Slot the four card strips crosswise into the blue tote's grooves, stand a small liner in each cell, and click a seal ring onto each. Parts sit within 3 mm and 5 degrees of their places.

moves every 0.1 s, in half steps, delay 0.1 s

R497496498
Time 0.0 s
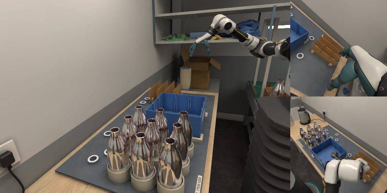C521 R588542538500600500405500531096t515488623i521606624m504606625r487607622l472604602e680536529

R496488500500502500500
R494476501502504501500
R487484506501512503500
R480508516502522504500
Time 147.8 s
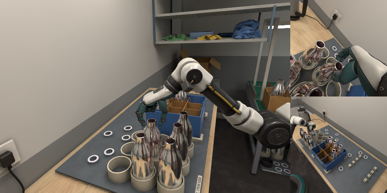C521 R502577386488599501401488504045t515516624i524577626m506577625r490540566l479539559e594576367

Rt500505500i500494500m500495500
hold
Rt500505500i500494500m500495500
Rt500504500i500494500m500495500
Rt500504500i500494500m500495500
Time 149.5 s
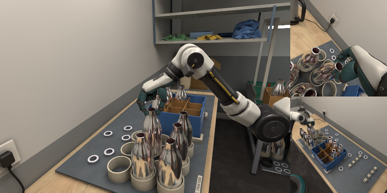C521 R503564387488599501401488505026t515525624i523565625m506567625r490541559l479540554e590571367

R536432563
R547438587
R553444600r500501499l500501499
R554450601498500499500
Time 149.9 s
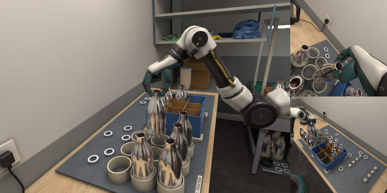C521 R509552400488599501401488505026t515525624i523565625m506567625r490541557l478541552e588565378

R554456601
R554460601t500518495r500501499l500500499
R555464604
R557468605501502498500
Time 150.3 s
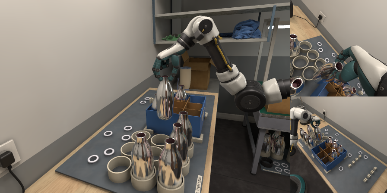C521 R519544421489599500401489505026t515525624i523565625m506567625r490542556l478542551e593560397

R557470608
R557476605
R555480604
R550488593
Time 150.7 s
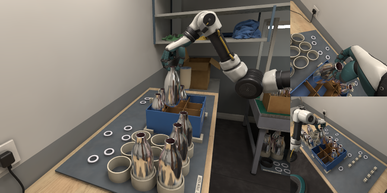C521 R530540442489599500401489505026t514525624i523565625m506567625r490543556l478542551e603555415

R545496583
R536504566
R525510547
R516510527
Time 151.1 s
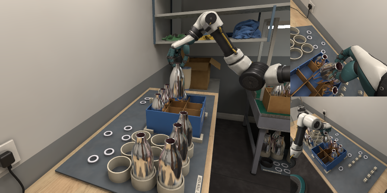C521 R537540458489599500401489505026t514525624i523565625m506567625r490543556l478542551e613550426

R510508511
R505502503
hold
hold
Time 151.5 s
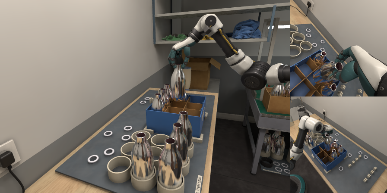C521 R539542461489599500401489505026t514525624i523565625m506567625r490543556l478542551e617550428

hold
R504512498
R504530498
R506548499
R504556498
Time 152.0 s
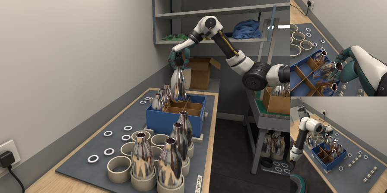C521 R539545461490599500401490505026t514525624i523565625m506567625r490543556l478542551e619552429

R504564498
R502570497
R502574497
R502574497
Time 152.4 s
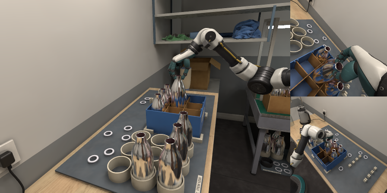C521 R539558461489599501401489505026t514525624i523565625m506567625r490543556l478542551e627558431

R503564499
R502556497
R502540497
R502524497
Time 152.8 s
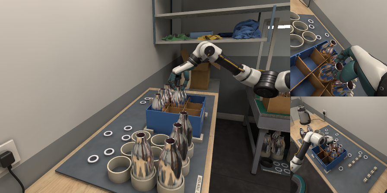C521 R539572461489599500401489505026t514525624i523565625m506567625r490543556l478542551e633563432

R502508497
hold
hold
hold
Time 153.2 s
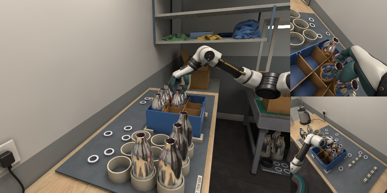C521 R539576461489599501401489505026t514525624i523565625m506567625r490543556l478542551e635564432

Rt501513497i499493498m500493498
R501498498t500505499i500498499m500498499
Rt500499500i500501500m500501500
Rt500497500i500503500m500503500
Rt500495500i500505500m500505500
Rt500493500i500511500m500508500r500500503l501499504
Rt501496500i500508500m500505500r500499504l500499503
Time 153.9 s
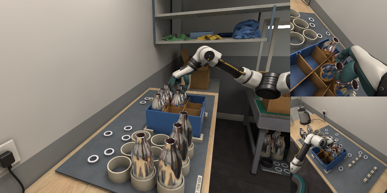C521 R539576461489599500401489505032t514522624i524568625m506571625r490543556l478542551e635564432

Rr500498507l501498505
Rr500499504l500499503
Rr499501503l500500503
Rr500500502l500500503
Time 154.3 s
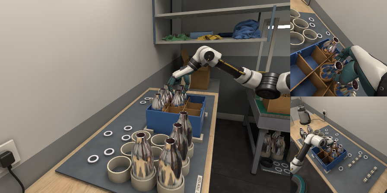C521 R539576461489599500401489505043t515518624i524576625m506576625r490541562l478539556e635564432

Rr500500502l501500502
hold
Rr500499501l501500501
Rr500499501
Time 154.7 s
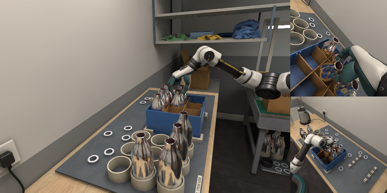C521 R539576461489599500401489505043t515518624i524576625m506576625r490541565l479540558e635564432

R502486497t500499500i500501500m501502500r500499501
R502468497
R498452492m500501500
R492446479500498500500
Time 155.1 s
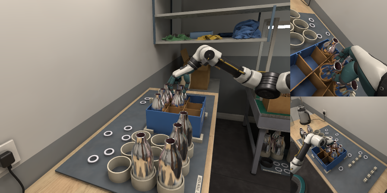C521 R539574461489599500401489505045t515517624i524577625m507577625r490540566l479539559e634563432

R481452452500494500500
R467462425500492500500
R457474404500490500500
R452482396500490500500
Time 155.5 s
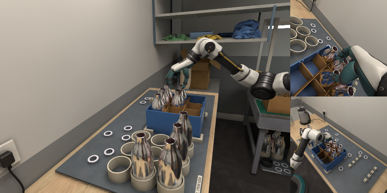C521 R536565453489599500401489502045t515517624i524577625m506577625r490540566l479539559e626563428

R452488393500488500500
R452490393502488501500
R453492392502488501500
R453492392500490500500
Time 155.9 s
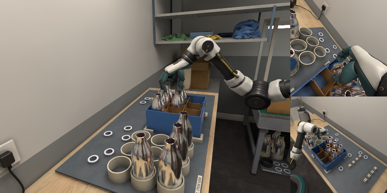C521 R526563433489599499401489495045t515517624i524577625m506577625r490540566l479539559e612569415

R453492394500490500500
R453494394500490500500
R453496394500488500500
R452496393500488500500
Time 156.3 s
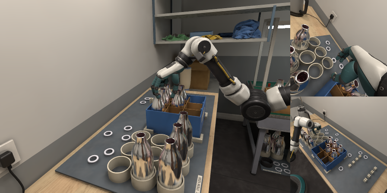C521 R516563413489599499401489488045t515517624i524577625m506577625r490540566l479539559e600571397

R452496393502490501500
R453496394501490503500
R453496394501488503500
R453500394500488500500
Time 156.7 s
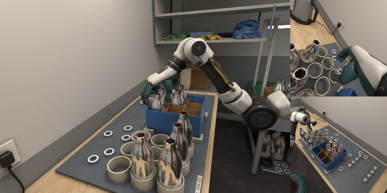C521 R507563393489599498403489481045t515517624i524577625m506577625r490540566l479539559e591569379

R453504394500490500500
R454510397500490500500
R462516414499492502500
R475524442501494503500
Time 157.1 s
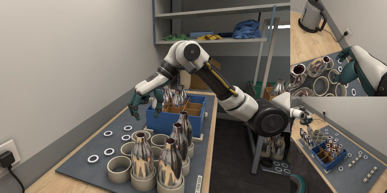C521 R497564373489599497404489474045t515517624i524577625m506577625r490540566l479539559e586564364

R489522469
R499514487500498500500
hold
hold
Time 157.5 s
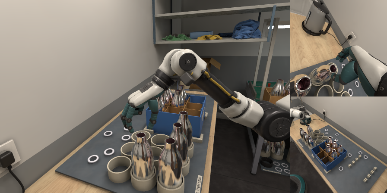C521 R493568365489599497405488471045t515517624i524577625m506577625r490540566l479539559e586564359

hold
R500512496
R500530496
R500542496
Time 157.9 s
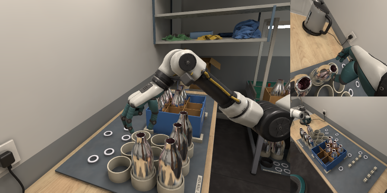C521 R493569365489599497405488471045t515517624i524577625m506577625r490540566l479539559e587565359

R502536497
R502522497
hold
R501498498501500503500
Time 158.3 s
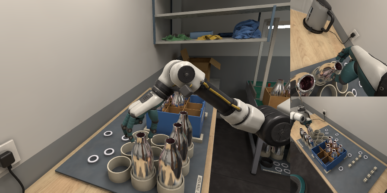C521 R493577364489599497405489471045t515517624i524577625m506577625r490540566l479539559e589568359

hold
hold
hold
Rt500505500i500495500m500495500
hold
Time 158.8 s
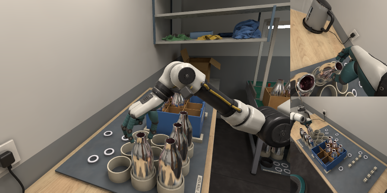C521 R493577364488599497405488471045t515517624i524577625m506577625r490540566l479539559e589569359

Rm500495500
Rt500504500i500496500m500495500
Ri500496500m500496500
Rt500503500i500496500m500495500
